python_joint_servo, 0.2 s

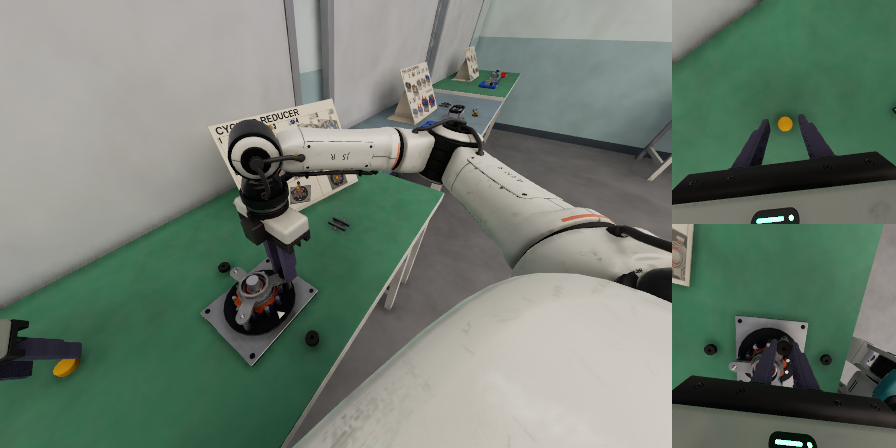R joints 87 36 -81 108 -90 97 147, 424 -128 83, 0 0 -100, -97 -26 0, 25. L joints 82 59 -85 108 -108 74 42, 524 267 44, 34 -5 -94, -16 -99 0, 53. Torso joints 340. Base. Camera 137 -49 465, 60 -44 -67, -59 -81 0
right.servo_j([1.512, 0.622, -1.410, 1.884, -1.578, 1.701, 2.568])
right.gripper.move(0.025)
left.servo_j([1.435, 1.024, -1.490, 1.892, -1.885, 1.296, 0.735])
left.gripper.move(0.053)
torso.move(0.340)
base.move(0.000, 0.000, 0.000)

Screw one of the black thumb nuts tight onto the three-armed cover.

right.servo_j([1.510, 0.617, -1.404, 1.872, -1.570, 1.710, 2.859])
right.gripper.move(0.040)
